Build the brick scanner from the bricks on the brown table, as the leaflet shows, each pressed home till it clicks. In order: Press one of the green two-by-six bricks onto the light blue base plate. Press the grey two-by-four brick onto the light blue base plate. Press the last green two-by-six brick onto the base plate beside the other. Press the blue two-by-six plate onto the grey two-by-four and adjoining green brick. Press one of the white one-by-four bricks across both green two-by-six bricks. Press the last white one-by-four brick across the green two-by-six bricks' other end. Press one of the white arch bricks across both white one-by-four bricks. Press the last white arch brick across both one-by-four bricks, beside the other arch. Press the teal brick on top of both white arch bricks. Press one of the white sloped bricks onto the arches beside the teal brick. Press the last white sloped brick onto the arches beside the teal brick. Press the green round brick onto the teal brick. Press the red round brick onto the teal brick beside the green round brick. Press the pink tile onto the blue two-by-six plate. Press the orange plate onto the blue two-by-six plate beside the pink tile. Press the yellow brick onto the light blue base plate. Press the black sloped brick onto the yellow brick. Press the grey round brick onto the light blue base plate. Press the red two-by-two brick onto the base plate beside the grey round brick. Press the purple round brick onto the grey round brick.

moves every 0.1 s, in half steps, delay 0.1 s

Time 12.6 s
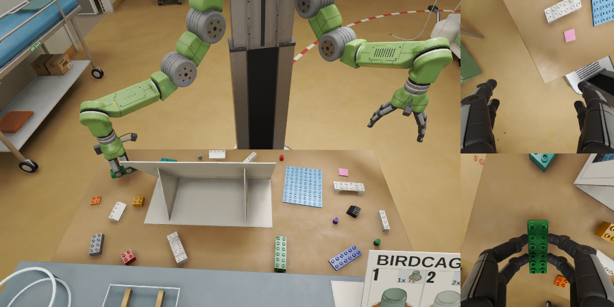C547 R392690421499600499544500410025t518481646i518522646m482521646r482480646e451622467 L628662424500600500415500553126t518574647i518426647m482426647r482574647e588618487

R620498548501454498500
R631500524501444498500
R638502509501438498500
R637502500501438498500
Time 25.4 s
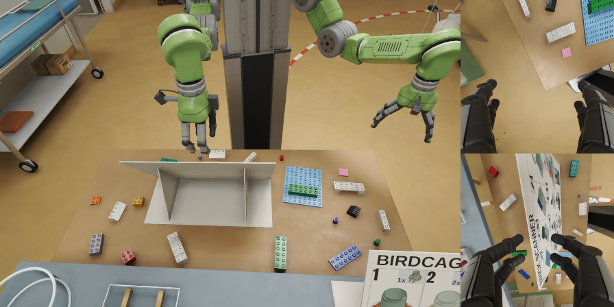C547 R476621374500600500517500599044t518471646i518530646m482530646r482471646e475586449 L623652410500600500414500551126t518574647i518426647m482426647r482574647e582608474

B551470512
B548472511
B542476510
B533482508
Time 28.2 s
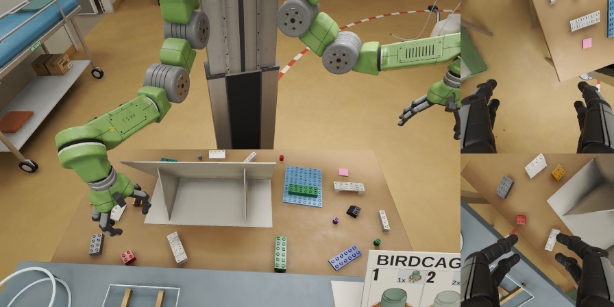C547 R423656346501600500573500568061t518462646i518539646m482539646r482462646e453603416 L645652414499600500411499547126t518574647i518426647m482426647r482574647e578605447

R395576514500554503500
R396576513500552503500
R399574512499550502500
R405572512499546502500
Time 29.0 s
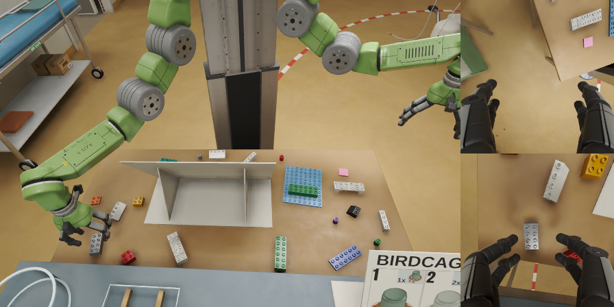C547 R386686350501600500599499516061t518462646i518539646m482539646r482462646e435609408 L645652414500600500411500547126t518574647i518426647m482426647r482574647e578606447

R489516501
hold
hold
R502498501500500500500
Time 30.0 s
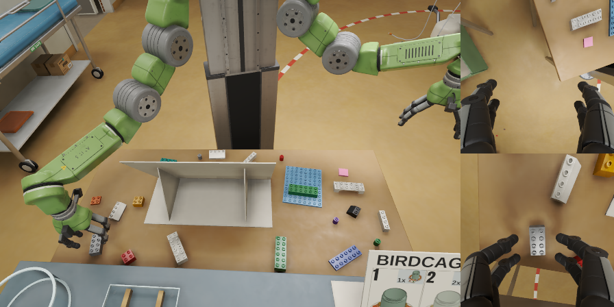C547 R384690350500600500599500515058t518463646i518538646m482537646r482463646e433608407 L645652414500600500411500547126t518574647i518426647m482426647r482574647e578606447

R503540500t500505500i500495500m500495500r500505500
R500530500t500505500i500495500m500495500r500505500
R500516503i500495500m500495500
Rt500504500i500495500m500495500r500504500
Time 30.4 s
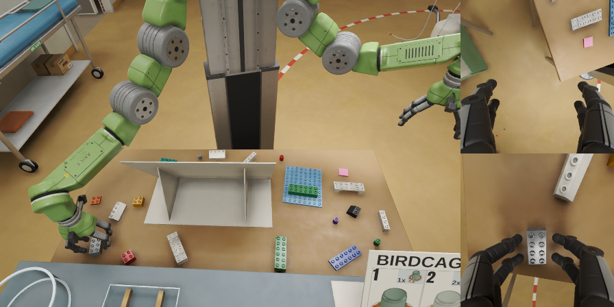C547 R384697349500600501599500516046t518470646i518532646m482531646r482469646e431608404 L645652414500600500411500546126t518574647i518426647m482426647r482574647e578606447

Rt500504500i500495500m500495500r500504500e503512505 Le500498500
Rt500504500i500495500m500496500r500504500
Rt500504500i500495500m500496500r500504500
Rt500504500i500496500m500496500r500504500
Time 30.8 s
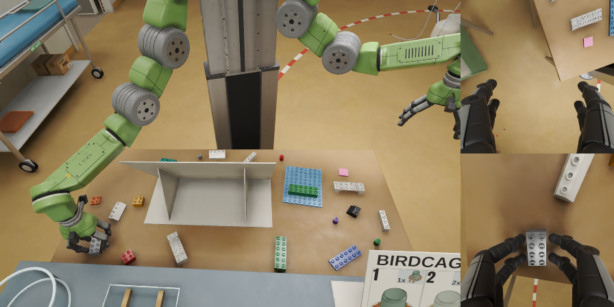C547 R384698349500600500599500516035t518474646i518526646m482526646r482473646e432610405 L645652414500600500411500546126t518574647i518426647m482426647r482574647e577605447

Rt500504500i500496500m500496500r500504500
Rt500504500i500496500m500496500r500504500
Rt500499500i500501500m500496500r500504500
Rt500503499i500495499m500495499r500505499
R502500501t500513496i500481494m500482494r500517494
Rt500522491i500469486m500471487r500529487
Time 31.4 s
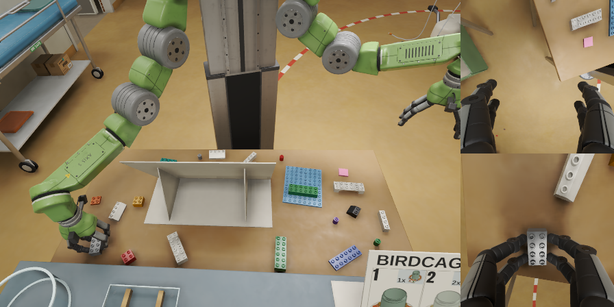C547 R384698349500600500599500516030t518477646i518523647m482522647r482477647e432610405 L645652414500600500411500547126t518574647i518426647m482426647r482574647e578605447

Rt500524490i500467484m500468484r500533484
Rr500532485
R502498501
hold
R503488500
R506470499
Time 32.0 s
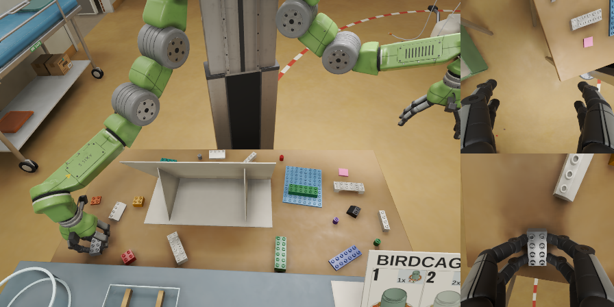C547 R384698349500600500599500516025t519480646i518521646m482520646r482479646e432610405 L645652414500600500411500546126t518574647i518426647m482426647r482574647e578605447

R521460489
R551464474
R581476462
R605488460498502499500
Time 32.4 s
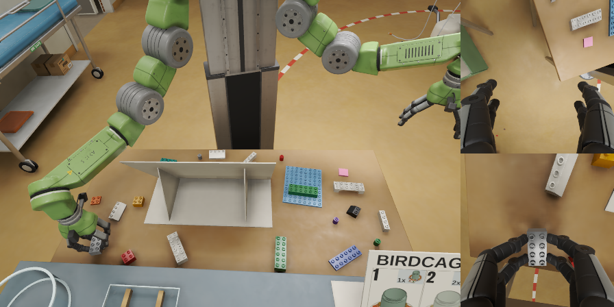C547 R389691346500600500599500516025t519480646i518521646m482520646r482479646e435611406 L645652414500600500411500546126t518574647i518426647m482426647r482574647e578605447

R618494466498504499500
R625496473500506500500
R627496480500506500500
R628496486500506497500
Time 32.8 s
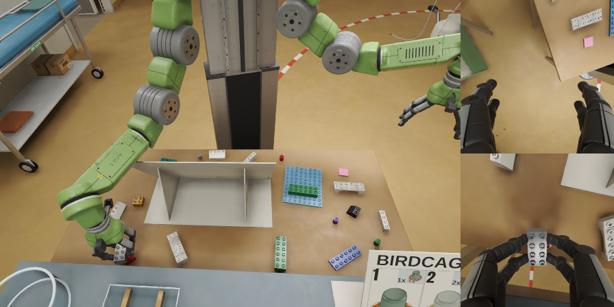C547 R413690339499600500599501514025t519480646i518521646m482520646r482479646e446614408 L645652414500600500411500547126t518574647i518426647m482426647r482574647e578605447

R629498487500508497500
R628498489500508497500
R630496490498506499500
R629496491498506499500
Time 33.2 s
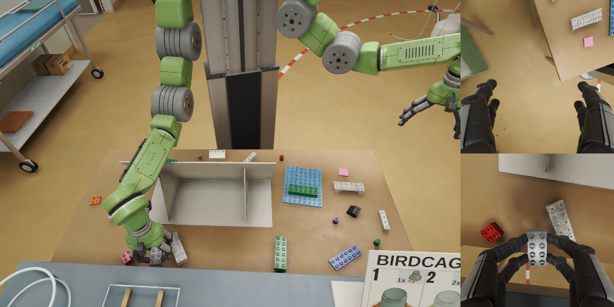C547 R440689336499600500600501509025t519480646i518521646m482520646r482479646e456616411 L645652414500600500411500546126t518574647i518426647m482426647r482574647e577605447

R629498491500506497500
R629498491500508497500
R627496490500508497500
R627496490500506497500
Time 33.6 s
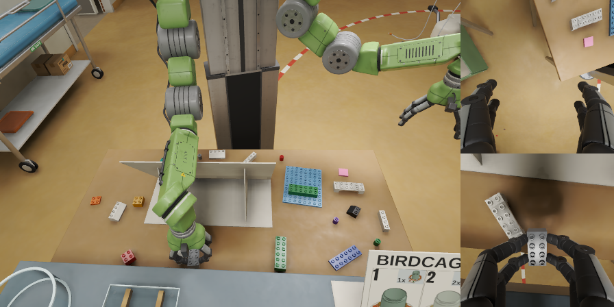C547 R467689334499600500600501504025t519480646i518521646m482520646r482479646e464617411 L645652414500600500411500547126t518574647i518426647m482426647r482574647e577605447

R630496490501506498500
R629496491501506498500
R626496494500506497500
R627496503498506499500
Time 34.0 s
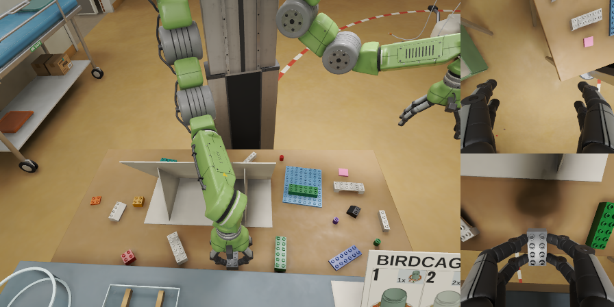C547 R494688332499600500600501499025t519480646i518521646m482520646r482479646e473615405 L645652414500600500411500546126t518574647i518426647m482426647r482574647e577605447

R625496519498508499500
R620494538500508497500
R610496561500506497500
R598494579500506497500
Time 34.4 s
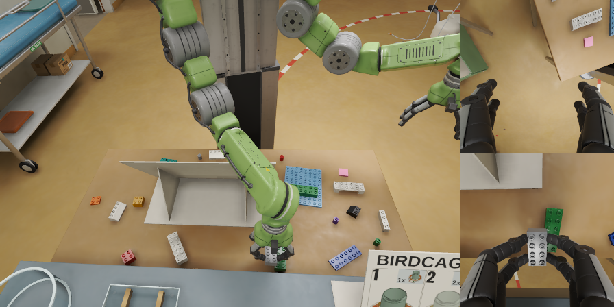C547 R521688336499600500600501494025t519480646i518521646m482520646r482479646e484612402 L645652414500600500411500547126t518574647i518426647m482426647r482574647e577605447

R582496597500506497500
R566496607501506498500
R550496618501508498500
R542496622501508498500
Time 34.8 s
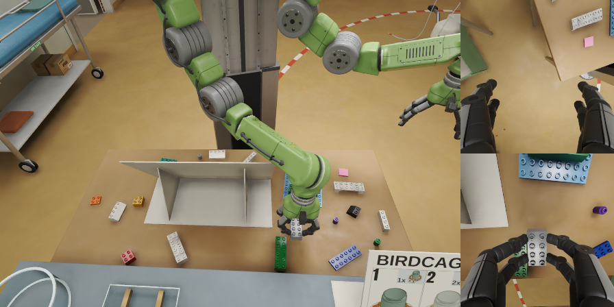C547 R539687354499600500599501489025t519480646i518521646m482520646r482479646e488615412 L645652414500600500411500546126t518574647i518426647m482426647r482574647e577605447

R537498625501506498500
R535496624500506500500
R534498623
R533500620501504498500
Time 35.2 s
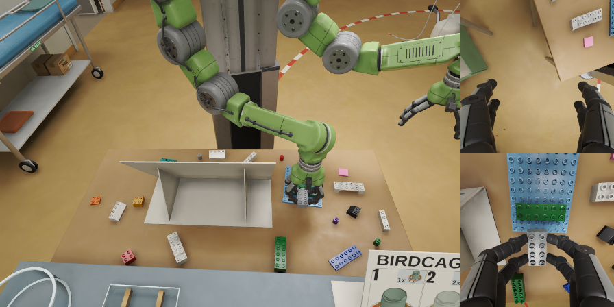C547 R547686380499600499599500484025t519480646i518521646m482520646r482479646e484619425 L645652414500600500411500546126t518574647i518426647m482426647r482574647e577605447

R530510607
R524522590
R516530561
R507534531
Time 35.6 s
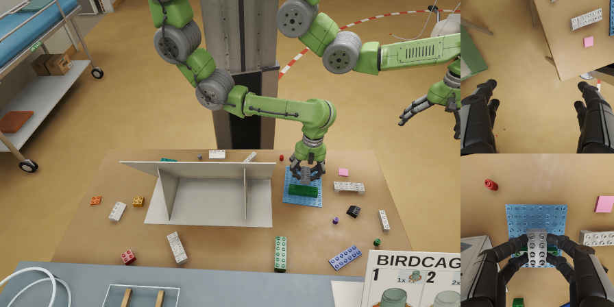C547 R554688402500600499598500482025t519480646i518521646m482520646r482479646e483621432 L645652414500600500411500546126t518574647i518426647m482426647r482574647e577605447

R503526510
hold
hold
hold
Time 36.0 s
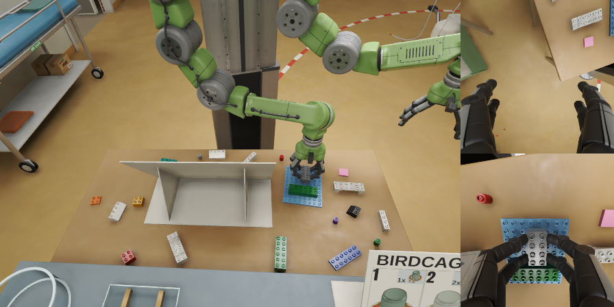C547 R555694406500600500598500482025t519480646i518521646m482520646r482479646e483621433 L645652414500600500411500547126t518574647i518426647m482426647r482574647e577605447

hold
hold
R497500500
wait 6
R495500503500502500500
R492502507500504500500
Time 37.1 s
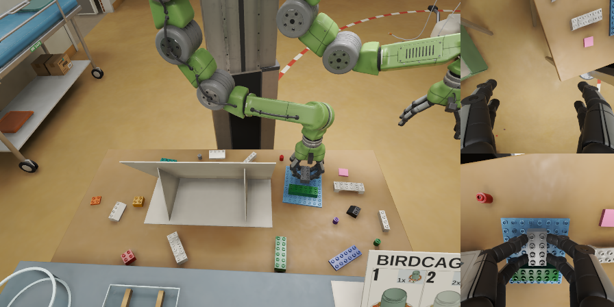C547 R555694406500600500598500482025t519480646i518521646m482520646r482479646e483621433 L645652414500600500411500546126t518574647i518426647m482426647r482574647e577605447

R493504505500504500500
R496504502
R498504499
R498506499
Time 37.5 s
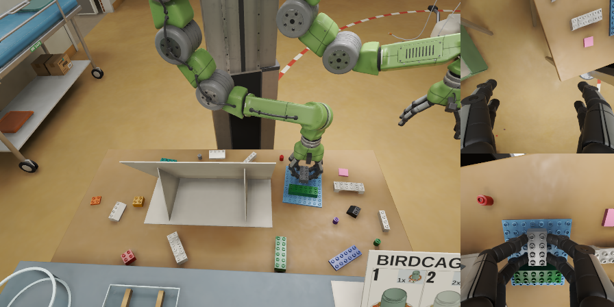C547 R554694407500600500598500480025t519480646i518521646m482520646r482479646e482622433 L645652414500600500411500546126t518574647i518426647m482426647r482574647e577605447

hold
R498502503
R499500502
R500500500
R498500499
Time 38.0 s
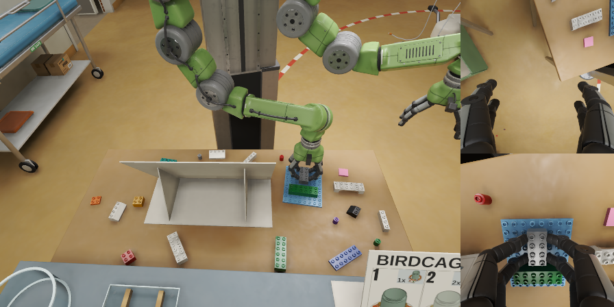C547 R554695406500600500598500480025t519480646i518521646m482520646r482479646e482622433 L645652414500600500411500546126t518574647i518426647m482426647r482574647e577605447

R497500498
R494500501
R495502503
R498502506
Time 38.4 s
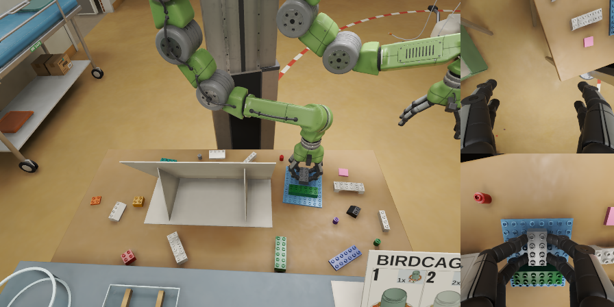C547 R554695406500600500598500480025t519480646i518521646m482520646r482479646e482622433 L645652414500600500411500546126t518574647i518426647m482426647r482574647e577605447

hold
R500508503
R499514502
R497520500
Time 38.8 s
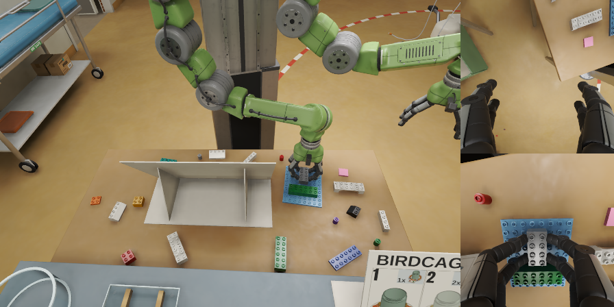C547 R554696406500600500598500480025t519479646i518520646m482520646r482479646e483622433 L645652414500600500411500547126t518574647i518426647m482426647r482574647e577605447

R497526500
R497530500
R496532502
R493532502
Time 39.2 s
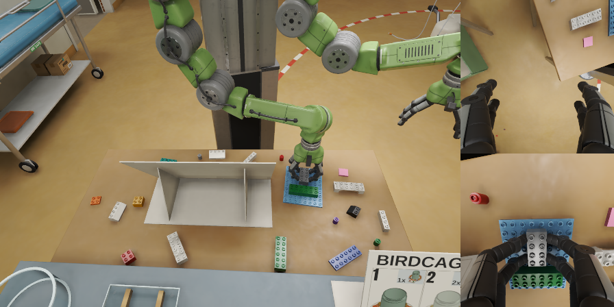C547 R555697406500600500598500480025t519479646i518520645m482520645r482479645e483622433 L645652414500600500411500546126t518574647i518426647m482426647r482574647e578605447

R493530502
R493514502
R493500502
R494498501
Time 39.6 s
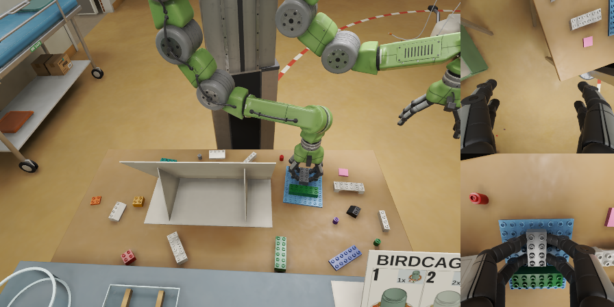C547 R555697406500600500598500480025t519479646i518520645m482520645r482479645e483622433 L645652414500600500411500546126t518574647i518426647m482426647r482574647e578605447

hold
hold
hold
hold
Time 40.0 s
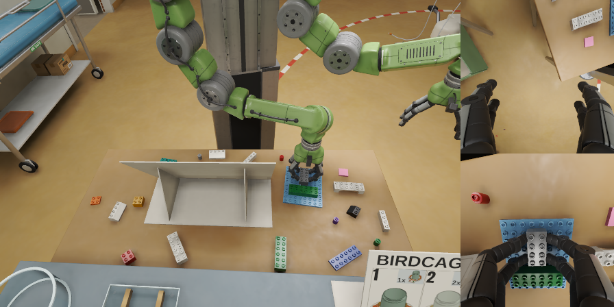C547 R554696406500600500598500480025t519479646i518520645m482520645r482479645e483622433 L645652414500600500411500546126t518574647i518426647m482426647r482574647e578605447

hold
hold
R499498502t500512496i500483494m500483494r500517494 L480504490t500499501i500502501m500502501r500498501
Rt500501500i500499500m500499500r500501500 L460510476500502500500t500493503i500511504m500511504r500489504
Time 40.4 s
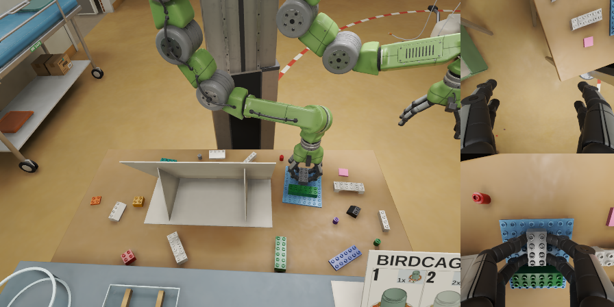C547 R554696406500600500598500480025t519479646i518520645m482520645r482479645e483622433 L645652414500600500411500547126t518574647i518426647m482426647r482574647e578605447

Rt500499500i500501500m500501500r500499500 L440516463500508500500t500498500i500502500m500502500r500498500
R499498502t500499500i500501500m500501500r500499500 L426520455500514500500t500496501i500507502m500507502r500493502
R499496502t500498500i500501500m500501500r500499500 L411526445500522500500t500488503i500519504m500519504r500481504
R499488502t500498500i500502500m500502500r500498500 L401528438498530499500t500501500i500500499m500499500r500501500
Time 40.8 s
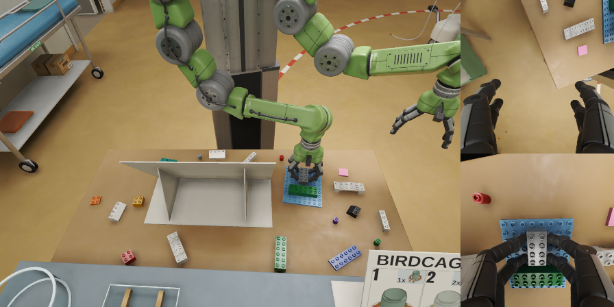C547 R554696406500600500598500480030t519477646i518523646m482522646r482477646e483622433 L634655406500600500414500551122t518570648i518432648m482432648r482568648e571608448

R496472502t500494500i500507500m500507500r500494500 L398528436499534502500t500495501i500508501m500508501r500492501
R488454503i500506500m500506500 L396528434499536502500t500507497i500487496m500488496r500512496
R465442503 L396528434499536502500t500505497e481510508
R439436503e477494507 L395530436499538502500e488506503
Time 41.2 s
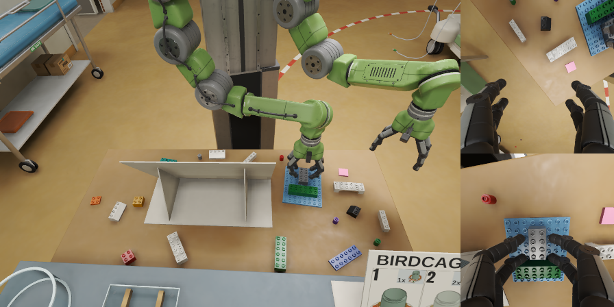C547 R553691406500600500598500480040t519471646i518528646m482528646r482472646e481621433 L614661393500600501428500569110t518565649i518439650m482439650r482561650e564611450

R411436504m500501500 L394528435497538500500m500496498r500504498
R391442506 L395530433497538500500i500499499
R383444507 L395528433499536502500
R384446506 L395528433499536502500
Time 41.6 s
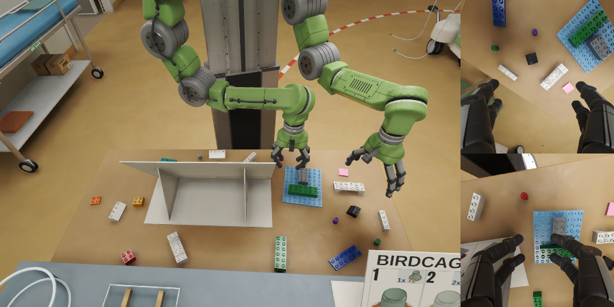C547 R537678407501600500598499480043t519470646i518529646m482529646r482470646e466621439 L593668379501600500449500586126t518571646i518429647m482430647r482570647e562613449

R384446506 L396530432499538502500
R389450505 L398530433499538502500
R404458506 L398528433498536503500
R419470506 L398528433498536503500
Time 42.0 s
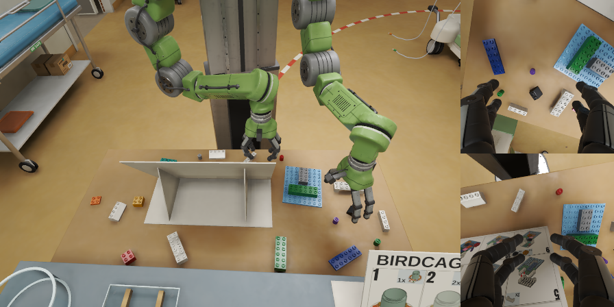C547 R514666408501600500598499480043t519470646i518529646m482529646r482470646e449617449 L571674365501600501474499596126t518571646i518429647m482429647r482570647e561615440

R442486506 L398528433499538502500
R464502504 L398528433499536502500
R483506502 L402528434496532502500
L407528437496528502500
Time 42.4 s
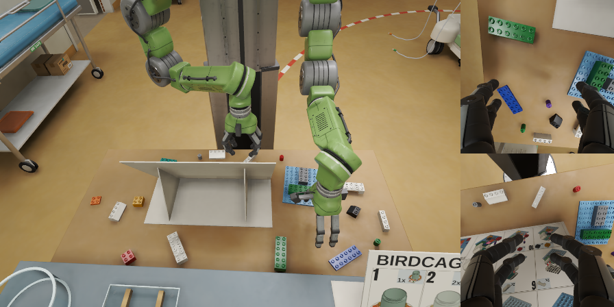C547 R501663408501600500598499480043t519470646i518529646m482529646r482470646e442614457 L550681351501600501499499600126t518571646i518429647m482429647r482570647e557614427

L418526446499520502500
L433522455499510502500
L458522470
L478520483
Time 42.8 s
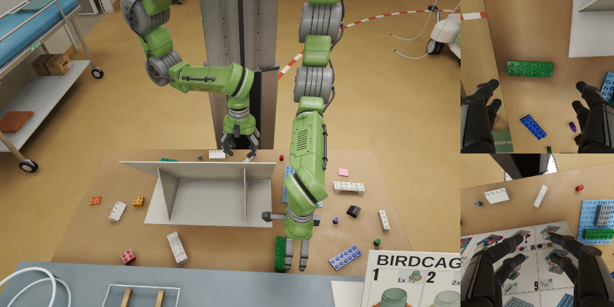C547 R500663408500600500598500480043t519470646i518529646m482529646r482470646e442613457 L533687339501600501514499599126t518571646i518429647m482429647r482570647e550609413

L492512494
L498502499
hold
hold
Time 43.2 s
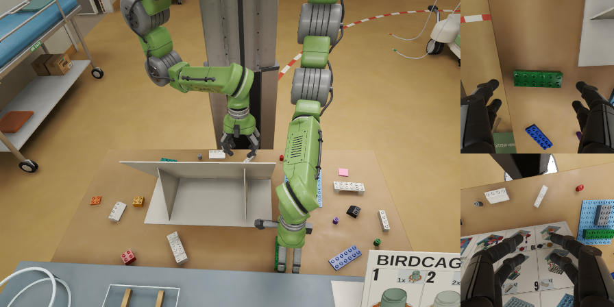C547 R500663408500600500598500480043t519470646i518529646m482529646r482470646e442613457 L529690337500600500514500599126t518571646i518429647m482429647r482570647e548608409

hold
hold
hold
R502500501
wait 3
L502520504500502500500t500493500i500506500m500506500r500494500
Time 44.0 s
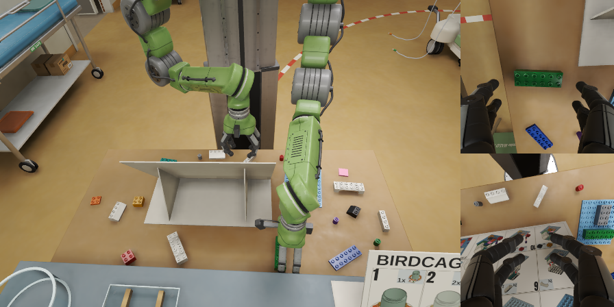C547 R500663408500600500598500480043t519470646i518529646m482529646r482470646e442614457 L530690337500600500514500599126t518571646i518429647m482429647r482570647e548608409

L503538505t500488500i500511500m500511500r500489500
L502540504500502500500t500488500i500512500m500512500r500488500
L502530501t500492500i500511500m500511500r500489500
L500516503t500495500i500512500m500511500r500489500
